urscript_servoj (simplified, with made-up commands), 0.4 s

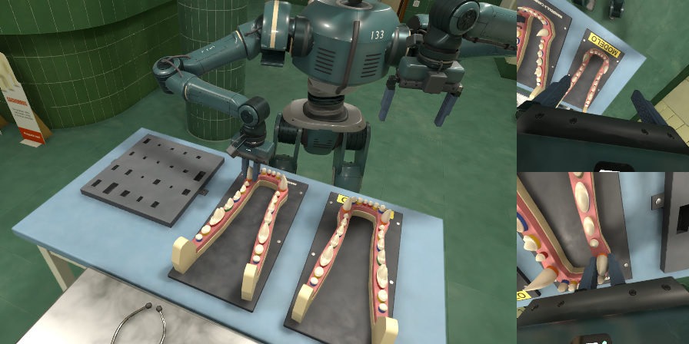R joints 50 62 -65 128 -111 92 80, 339 -240 43, 0 0 -100, -33 -94 0, 19. L joints 116 31 -90 98 -65 100 -110, 416 101 320, 0 0 -100, 0 100 0, 110. Torso joints 442. Base. Camera 1074 -199 677, -76 -2 -64, -8 99 6
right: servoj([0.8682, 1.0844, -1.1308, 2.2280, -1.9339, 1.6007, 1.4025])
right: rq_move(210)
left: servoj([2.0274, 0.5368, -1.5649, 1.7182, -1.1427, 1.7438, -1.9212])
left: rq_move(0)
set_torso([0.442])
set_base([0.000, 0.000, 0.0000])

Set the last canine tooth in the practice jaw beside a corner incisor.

right: servoj([0.8698, 1.0862, -1.1293, 2.2319, -1.9317, 1.6032, 1.4045])
right: rq_move(176)
left: servoj([2.0279, 0.5363, -1.5647, 1.7168, -1.1423, 1.7446, -1.9218])
set_base([0.000, 0.000, -0.0001])
